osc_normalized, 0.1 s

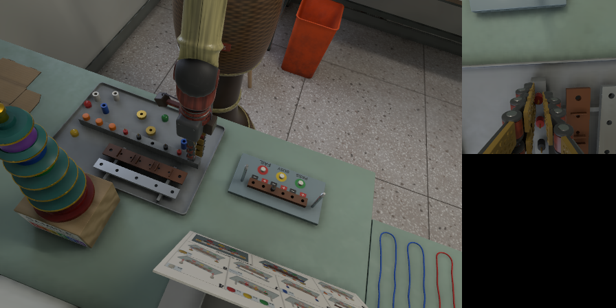R 596 -39 63, -1 0 -100, 96 -29 -1, 10. Base. Camera 1016 -1 743, -53 8 -84, -6 99 13

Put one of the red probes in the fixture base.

[0.004, 0.020, 0.118, 0.000, -0.001, 0.021, 0.99, 0.000, 0.000, 0.000]
